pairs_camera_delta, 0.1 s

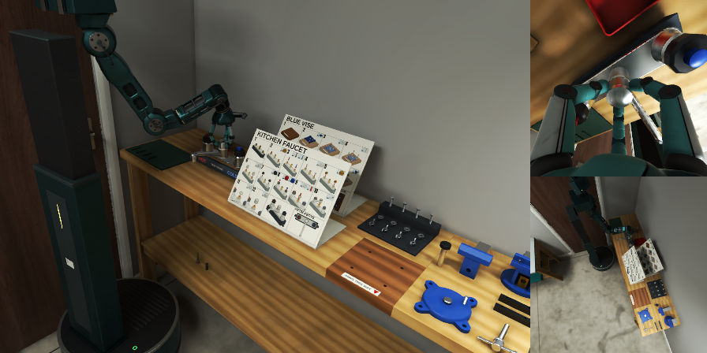R -183 -148 1731, -6 89 45, -27 42 -86, 35, tips 0 -25 151, 23 13 152, -22 13 152. Base. Camera 791, 5 -89 -45

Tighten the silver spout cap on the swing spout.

position x=-1 y=-1 z=+0 rotation rx=-1.6 ry=+24.5 rz=+12.2 grip=-15 thumb thumb_x=+0 thumb_y=+7 thumb_z=-3 index index_x=-12 index_y=-7 index_z=-5 middle middle_x=+13 middle_y=-8 middle_z=-6 | base forward=+0 left=+0 turn_left=+0.0
